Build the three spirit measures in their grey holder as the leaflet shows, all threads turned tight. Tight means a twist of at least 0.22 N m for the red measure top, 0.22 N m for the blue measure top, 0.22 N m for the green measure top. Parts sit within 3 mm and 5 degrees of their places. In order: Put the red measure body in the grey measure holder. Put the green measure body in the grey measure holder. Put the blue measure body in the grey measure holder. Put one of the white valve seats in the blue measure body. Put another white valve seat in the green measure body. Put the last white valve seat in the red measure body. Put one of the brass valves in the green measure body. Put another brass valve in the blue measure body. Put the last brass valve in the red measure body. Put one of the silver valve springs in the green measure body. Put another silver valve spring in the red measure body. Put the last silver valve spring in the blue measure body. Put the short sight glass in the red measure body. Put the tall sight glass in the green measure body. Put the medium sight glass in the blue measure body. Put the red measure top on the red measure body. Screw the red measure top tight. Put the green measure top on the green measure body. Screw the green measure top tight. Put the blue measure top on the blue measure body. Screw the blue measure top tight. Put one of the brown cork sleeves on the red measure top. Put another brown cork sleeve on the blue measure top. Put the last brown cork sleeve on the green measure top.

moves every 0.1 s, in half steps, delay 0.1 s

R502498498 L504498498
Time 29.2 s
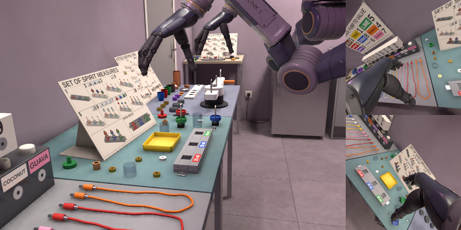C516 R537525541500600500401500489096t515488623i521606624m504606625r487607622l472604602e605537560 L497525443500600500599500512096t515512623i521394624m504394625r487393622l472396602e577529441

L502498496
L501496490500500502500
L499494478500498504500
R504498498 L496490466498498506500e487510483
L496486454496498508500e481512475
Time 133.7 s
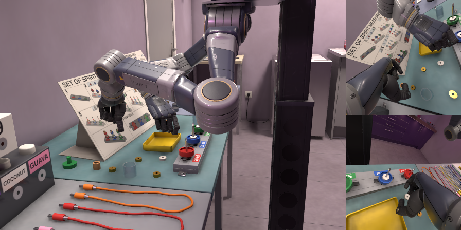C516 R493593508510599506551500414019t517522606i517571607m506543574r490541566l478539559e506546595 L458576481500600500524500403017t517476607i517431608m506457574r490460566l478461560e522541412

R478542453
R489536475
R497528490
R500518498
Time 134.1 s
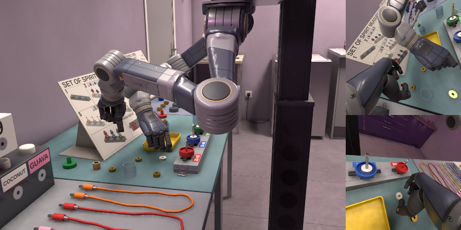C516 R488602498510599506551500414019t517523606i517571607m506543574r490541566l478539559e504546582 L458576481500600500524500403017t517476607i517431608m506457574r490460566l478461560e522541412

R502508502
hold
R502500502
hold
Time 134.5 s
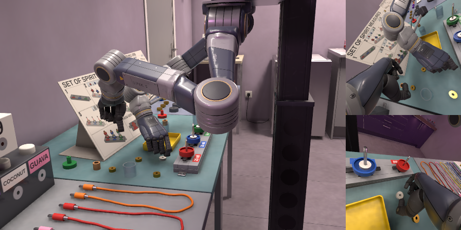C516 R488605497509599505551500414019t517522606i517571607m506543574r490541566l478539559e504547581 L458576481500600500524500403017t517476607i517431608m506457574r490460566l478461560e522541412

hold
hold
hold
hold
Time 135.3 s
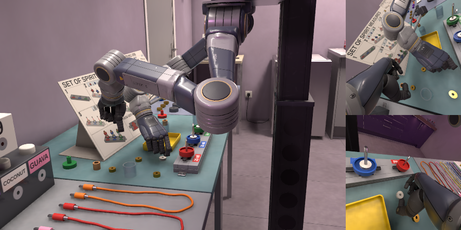C516 R488605497509599505551500414019t517523606i517571607m506543574r490541566l478539559e505547582 L458576481500600500524500403017t517476607i517431608m506457574r490460566l478461560e522541412

R504502502
R504504502
R504506504
R504508504
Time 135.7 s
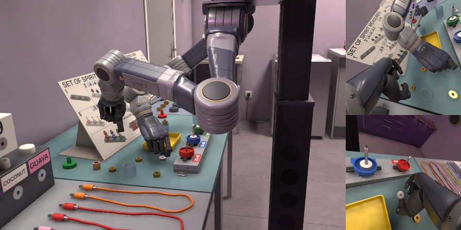C516 R488606498509599505551500414019t517523606i517571607m506543574r490541566l478539559e505547582 L458576481500600500524500403017t517476607i517431608m506457574r490460566l478461560e522541412

R502508502
R502508502
R504508500
R504508500
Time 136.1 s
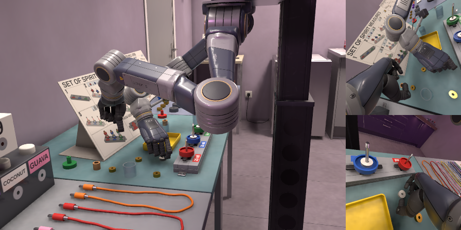C516 R488608498509599506551500414019t517523606i517571607m506543574r490541566l478539559e505548582 L458576481500600500524500403017t517476607i517431608m506457574r490460566l478461560e522541412

R502508502
R502508502
R502508502
R502506502
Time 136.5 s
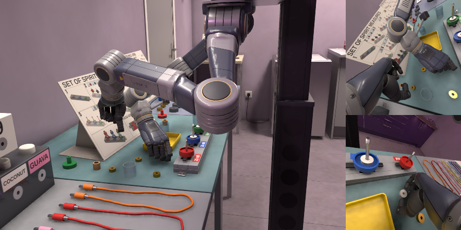C516 R488610498509599505551500414019t517522606i517571607m506543574r490541566l478539559e506549581 L458576481500600500524500403017t517476607i517431608m506457574r490460566l478461560e522541412

hold
R502502500
R502504500
R502498502
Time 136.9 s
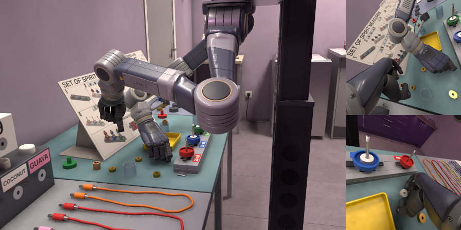C516 R488611498509599505551500414019t517523606i517570607m506543574r490541566l478539559e506549581 L458576481500600500524500403017t517476607i517431608m506457574r490460566l478461560e522541412

hold
hold
hold
hold
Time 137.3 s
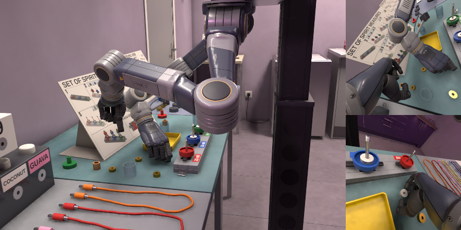C516 R488610498509599505551500414019t517523606i517571607m506543574r490541566l478539559e506549581 L458576481500600500524500403017t517476607i517431608m506457574r490460566l478461560e522541412

hold
hold
Rt500504500i500496500
Rt501505500
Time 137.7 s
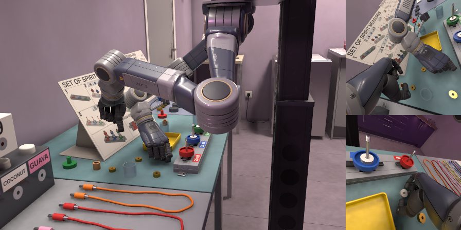C516 R488610498509599505551500414019t517523606i517571607m506543574r490541566l478539559e506549581 L458576481500600500524500403017t517476607i517431608m506457574r490460566l478461560e522541412

Ri501495500
Ri501495500
Rt500502500
Ri500495500
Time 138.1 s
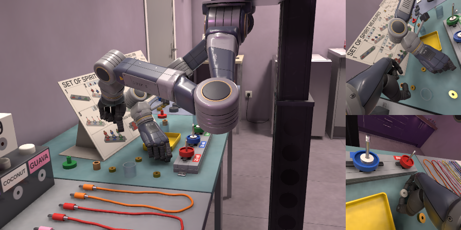C516 R488610498509599505551500414012t517527606i518565607m506543574r490541566l478539559e506549581 L458576481500600500524500403017t517476607i517431608m506457574r490460566l478461560e522541412

Rt500503500i500495500
Rt500500499i500499500
Rt500502498i500498498m500500498r500500498l501500498
Rt501505498i501496497m500500497r500500497
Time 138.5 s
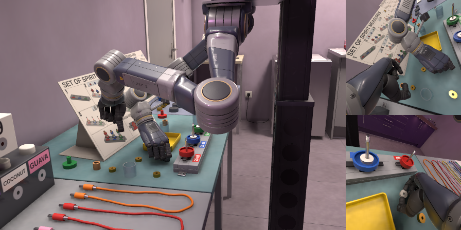C516 R488610498509599505551500414010t517528607i518562608m506543574r490541566l478539559e506549581 L458576481500600500524500403017t517476607i517431608m506457574r490460566l478461560e522541412

Rm500500497l501501497
R502496500t500505499i501494498m500500497r500500497
R504490500t500505498i501493498m500500497r500500497l501500498
R504484502m500500497l500500498
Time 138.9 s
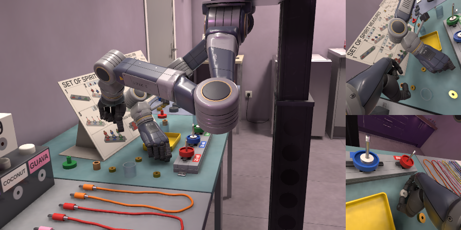C516 R488610498509599505551500414008t518530606i518563608m506543570r490541562l479540556e506549581 L458576481500600500524500403017t517476607i517431608m506457574r490460566l478461560e522541412

R502482502m500500497r500500497l500500498
R500482502
R502482502m500500497r500500497l500501498
hold
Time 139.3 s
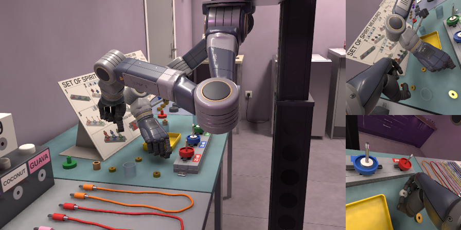C516 R488606498509599505551500414008t518530606i518563608m506543567r490540559l479540554e505548582 L458576481500600500524500403017t517476607i517431608m506457574r490460566l478461560e522541412

R502496502
Rm500501498r499501498l500501498
hold
R504496500
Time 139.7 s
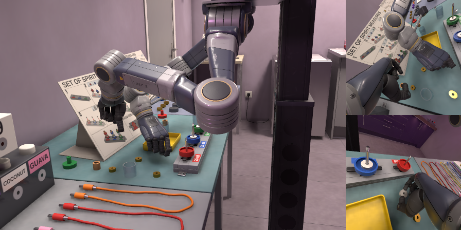C516 R488605498509599505551500414008t518530607i518563608m506544564r490541557l478541552e505548582 L458576481500600500524500403017t517476607i517431608m506457574r490460566l478461560e522541412

R508484496500504500500m500501499r500502499
R512468491500506500500
R517454485498508500500
R525444479498512500500
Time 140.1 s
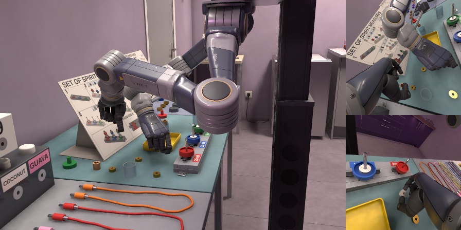C516 R489602497509599505548500413009t518530607i518563608m506545563r490542556l478542551e505547583 L458576481500600500524500403017t517476607i517431608m506457574r490460566l478461560e522541412

R537438472500518500500e490486507
R545436470500522500500e490484505
R549444469500520500500e494490500
R551456473500516500500e496494496
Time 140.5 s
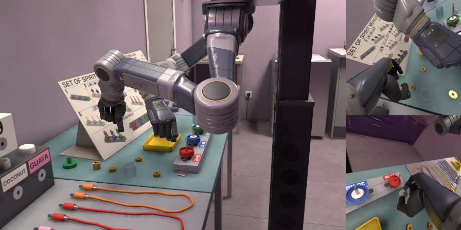C516 R497587490510599503535500406009t518530607i518563608m506545563r490543556l478542551e503544584 L458576481500600500524500403017t517476607i517431608m506457574r490460566l478461560e522541412

R547472480500512498500e498498494
R537486484500508498500e500500494
R526500491498504500500
R516510495500504500500
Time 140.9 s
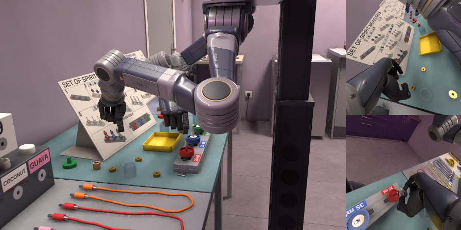C516 R506582485510599503527500404009t518530606i518563608m506545563r490543556l478542551e503544583 L458576481500600500524500403017t517476607i517431608m506457574r490460566l478461560e522541412

R510512499500502500500
R504512502
R502508502
R502504502
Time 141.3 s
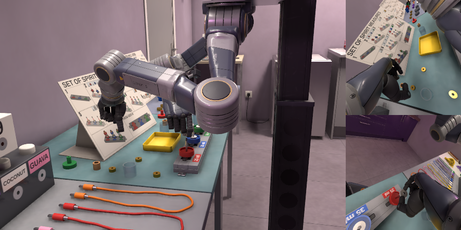C516 R508585485510599502526500404009t518530607i518563608m506545563r490543556l478542551e504545583 L458576481500600500524500403017t517476607i517431608m506457574r490460566l478461560e522541412

R502502502
hold
hold
hold
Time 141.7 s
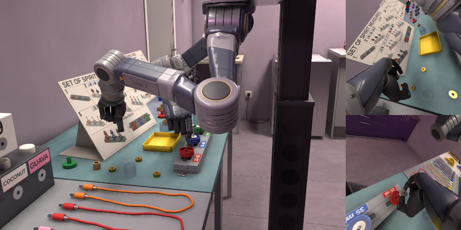C516 R508585485510599502526500404009t518530607i518563608m506545563r490543556l478542551e504546583 L458576481500600500524500403017t517476607i517431608m506457574r490460566l478461560e522541412

hold
R504502502
R504504502
R502504502
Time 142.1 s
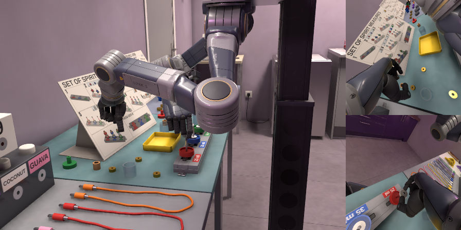C516 R508586485510599502526499404009t518530607i518563608m506545563r490543556l478542551e504546583 L458576481500600500524500403017t517476607i517431608m506457574r490460566l478461560e522541412

R502504502
R502504502
R502504502
R502504502
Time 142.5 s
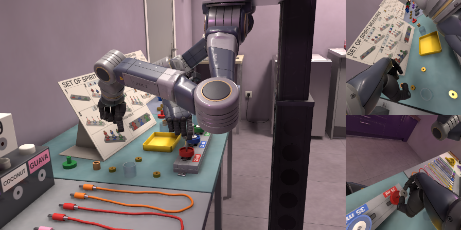C516 R508587485510599502526499404009t518530607i518563608m506545563r490543556l478542551e505546584 L458576481500600500524500403017t517476607i517431608m506457574r490460566l478461560e522541412

R502506502
R502508502
R502510500t499504498i502492496
R502510500
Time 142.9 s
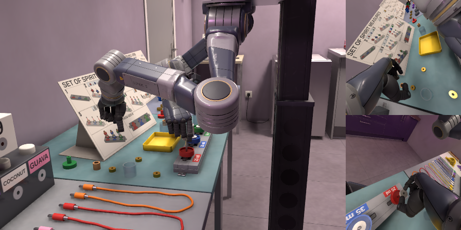C516 R508588485510599502526499404009t518530607i518563608m506545563r490543556l478542551e505547584 L458576481500600500524500403017t517476607i517431608m506457574r490460566l478461560e522541412

R504510502
R504510502
R502510502
R502510502
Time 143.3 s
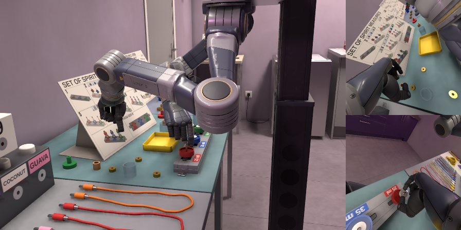C516 R508591485511599502526499404009t517530607i519563608m506545563r490543556l478542551e506548584 L458576481500600500524500403017t517476607i517431608m506457574r490460566l478461560e522541412

R502510502
R502510502
R502510502
R502510500
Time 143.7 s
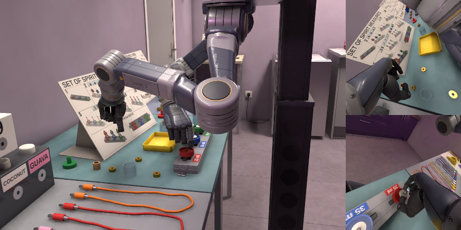C516 R508593485510599502526500404009t517530607i519563608m506545563r490543556l478542551e507549584 L458576481500600500524500403017t517476607i517431608m506457574r490460566l478461560e522541412

R502510500
R504508502
R502506502
R502504502
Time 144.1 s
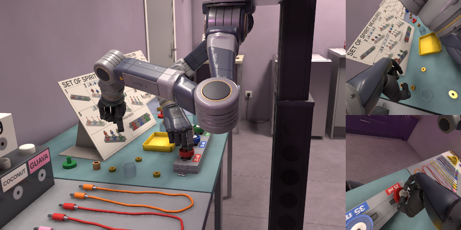C516 R508596485510599502526500404009t517530607i519563608m506545563r490543556l478542551e508550584 L458576481500600500524500403017t517476607i517431608m506457574r490460566l478461560e522541412

hold
Rt500503499i500495498
R502500500t500501500i500499500
Rt500499500i500501500
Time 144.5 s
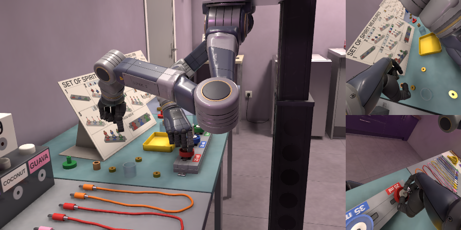C516 R508596485510599502526499404009t517530607i519563608m506545563r490543556l478542551e508551584 L458576481500600500524500403017t517476607i517431608m506457574r490460566l478461560e522541412

Rt500497501i500503500
Rt500496500i500504500
Rt500494499i500506499m500499502r500499501l500499501
Rt500497499i499504499m500499505r500499502l501498503
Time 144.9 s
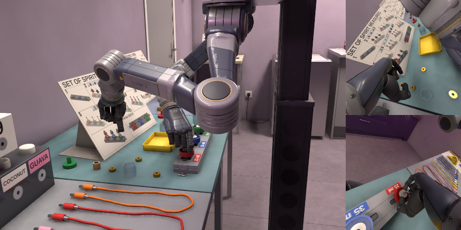C516 R508597485510599502526499404014t517527607i518566608m506545563r490543556l478542551e508551583 L458576481500600500524500403017t517476607i517431608m506457574r490460566l478461560e522541412

Rm500500506r500498506l500498505
Rm500500506r500499504
Rm500500506r500497504
Rm500499505r500498503l501500502
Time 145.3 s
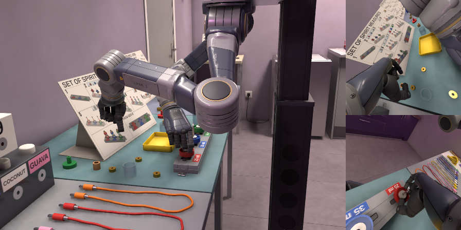C516 R508597485510599502526499404018t517524606i517570607m506545569r490541561l478539555e508551583 L458576481500600500524500403017t517476607i517431608m506457574r490460566l478461560e522541412

Rr500499503
Rr500500502l501500502
R502492502m500500501l500500502 L502502502500502500500i500499500
R502476502r500501502e488486501 L498508500500506500500
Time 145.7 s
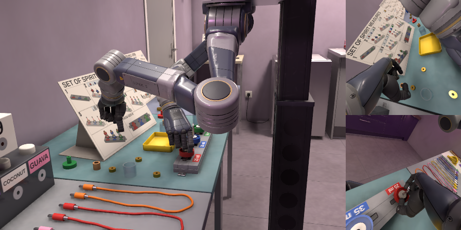C516 R508596485510599502526500404017t517524606i517570607m506544574r490539564l479539558e508550583 L458576481500600500524500403017t517476607i517431608m506457574r490460566l478461560e522541412

R502460502l500500502 L492520500500512498500
R502450504502500500500 L488536499502520496500
R501450510502502500500 L482552499502526494500
R499456526500504502500 L476568495500528492500
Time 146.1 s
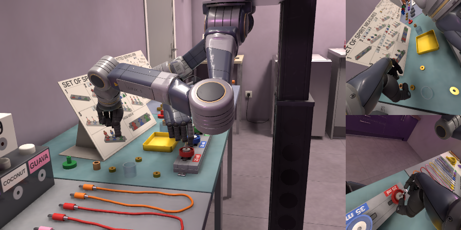C516 R508589485510599503526500404017t517524606i517570607m506544574r490540566l479539560e505547584 L456581481502600500515500401017t517476607i517430608m506457574r490460566l478461560e519542413

R496458548500506502500 L474574495500528492500
R493458568500508500500e507492560 L476568497500526492500e449502525
R492456581500512500500e516494571 L484556497500524494500
R492456586500514502500e524496575 L492542498500518498500
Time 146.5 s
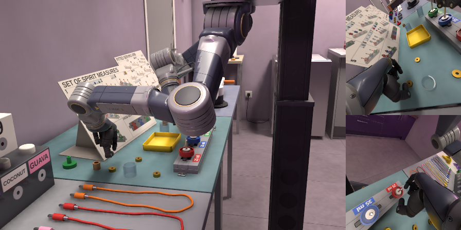C516 R506579495509600502522500402017t517524606i517570607m506544574r490540566l479539560e506545593 L450597480509600500494500400017t517476607i517430608m506457574r490460566l478461560e508544419

R493458588500516502500e532496576 L500528500498512498500
R493458590500516502500e538496578 L502514500498506500500
R493460592500518502500e542494574 L502506500
R493460592502520502500 L502502502
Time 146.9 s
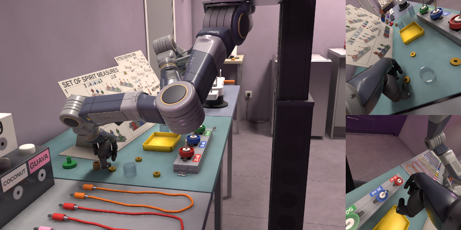C516 R504570514508600500510499400017t517524606i517570607m506544574r490540566l479539560e513545610 L449604479510599498484500401017t517476607i517430608m506457574r490460566l478461560e504544422

R493460592502522502500 L502500502500500500500
R493460592502524502500
R493460594500526500500
R493460594500526502500
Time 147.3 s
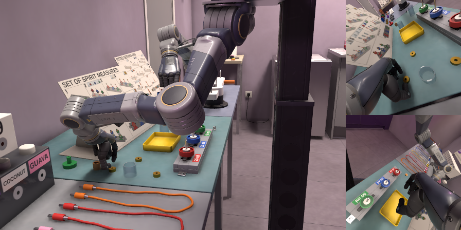C516 R501560537506600499490500401017t517524606i517570607m506544574r490540566l479539560e529544628 L449605479510599498483500401017t517476607i517430608m506457574r490460566l478461560e504545422

R493462592502526502500e562484547
R493462592502528502500e562482543
R493460592502528502500e560486535
R493460592502526500500e554484529
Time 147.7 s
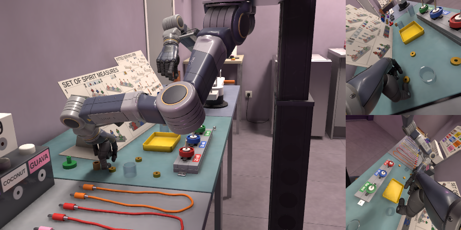C516 R500552555504600498471500404017t517524606i517570607m506544574r490540566l479539560e540542635 L449605480510599498484500401017t517476607i517430608m506457574r490460566l478461560e504545422

R493460592502526500500e551482527
R493460590502526502500e549482524
R493458590502526502500e543478520
R493458590502526502500e539476518
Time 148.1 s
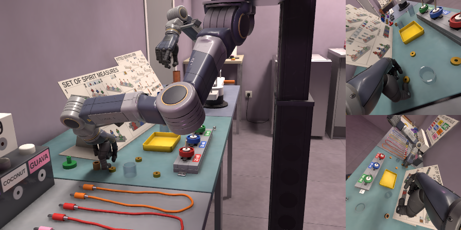C516 R497542578502600499450500413017t517524606i517570607m506544574r490540566l479539560e555537642 L449605480510599498484500401017t517476607i517430608m506457574r490460566l478461560e504545422

R493460590502524502500e535476516
R493462588502522500500
R494466584502520500500
R494472574502516502500e523476511
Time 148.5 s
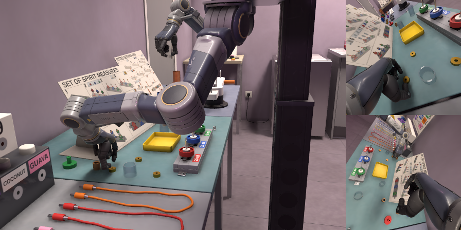C516 R495534599501600499435500424017t517524606i517570607m506544574r490540566l479539560e562533645 L449605480510599498484500401017t517476607i517430608m506457574r490460566l478461560e504545422

R495482558502512502500e527470513
R498494542502508500500e529474511
R499502526500506500500e520484505
R501502512e506500500
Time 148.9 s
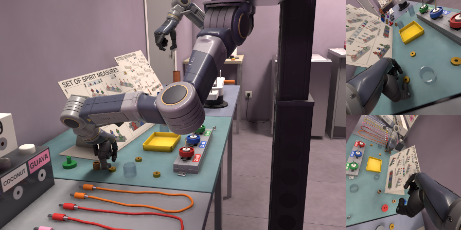C516 R494531610500600500429500429017t517524606i517570607m506544574r490540566l479539560e567528647 L449605480510599498484500401017t517476607i517430608m506457574r490460566l478461560e504545422

R502500502e500500500
Re496498500
hold
L502500500
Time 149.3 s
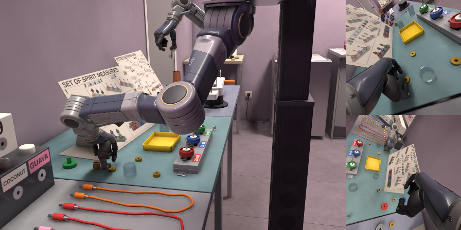C516 R494531612500600500428500430017t517524606i517570607m506544574r490540566l479539560e568528647 L449605480510599498484500401017t517476607i517430608m506457574r490460566l478461560e504545422

L502504500
L502508500
L502508500
L504510500
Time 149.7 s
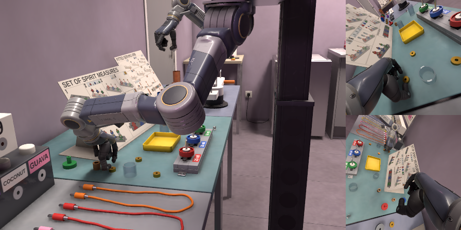C516 R494531611500600500428500430017t517524606i517570607m506544574r490540566l479539560e568528647 L449606480510599498484500401017t517476607i517430608m506457574r490460566l478461560e504545423

L504510500
L502508498
L500508498
L500510500
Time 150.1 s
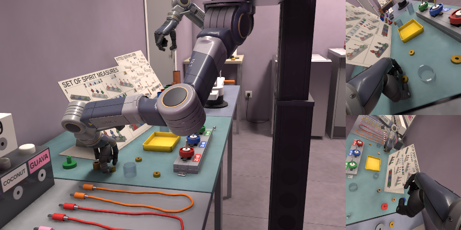C516 R494531611500600500428500430017t517524606i517570607m506544574r490540566l479539560e568528647 L449608480510599498484500401017t517476607i517430608m506457574r490460566l478461560e504546423

L502510500
L502508500
L502506500
hold
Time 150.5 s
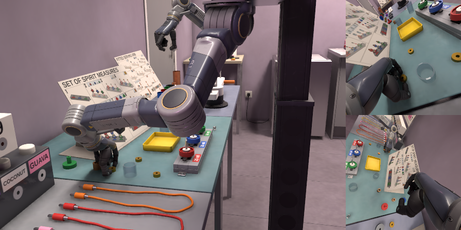C516 R494531611500600500428500430017t517524606i517570607m506544574r490540566l479539560e568528647 L449610480510599498483500401017t517476607i517430608m506457574r490460566l478461560e504547424

L502504500
hold
L502500500t499501500
hold
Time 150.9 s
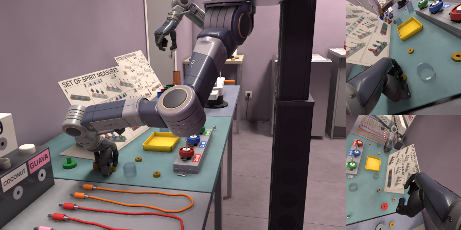C516 R494531611500600500428500430017t517524606i517570607m506544574r490540566l479539560e568528647 L449610480510599498484500401017t517476606i517430608m506457574r490460566l478461560e504547424

hold
hold
hold
Li499499500
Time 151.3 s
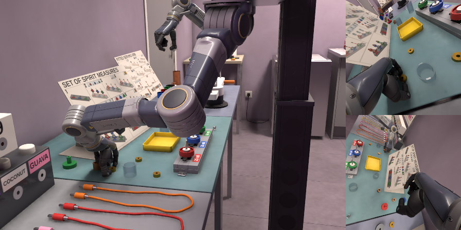C516 R494531611500600500428500430017t517524606i517570607m506544574r490540566l479539560e568528647 L449610480510599498484500401018t517477606i517430608m506457574r490460566l478461560e504547424

hold
L502498498
Lt501496500i500504500
Lt501495500
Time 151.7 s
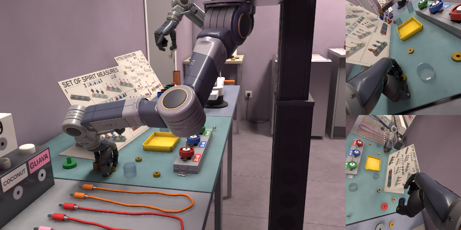C516 R494531611500600500428500430017t517524606i517570607m506544574r490540566l479539560e568528647 L449610480510599498484500401018t516477606i517430608m506457574r490460566l478461560e504547424

Li501505500
Li501505500
Li500505500
Lt500499500i500505500
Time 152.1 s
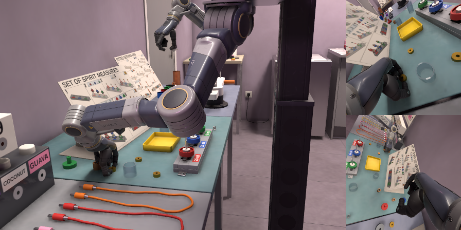C516 R494531611500600500428500430017t517524606i517570607m506544574r490540566l479539560e568528647 L449610480510599498484500401011t517472606i518435608m506457574r490460566l478461560e504547424

Lt500497500i500505500
Lt500499500i500501500
Lt500498499i500502499m500500499l501500499
Lt501496498i501504497m500500497r500500497l501500497
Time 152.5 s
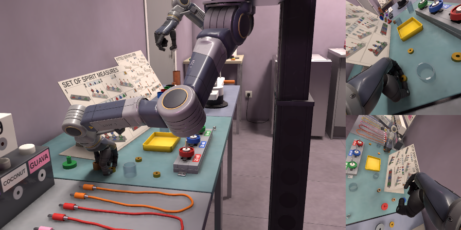C516 R494531611500600500428500430017t517524606i517570607m506544574r490540566l479539560e568528647 L449610480510599498484500401008t517471607i518438608m506457574r490460566l478461560e504547424

Lt500495497i501506496
L502496500i501506497m500500497
L502490500t500495498i501508497m500500497r500500497l501500497
L502486500m500500497
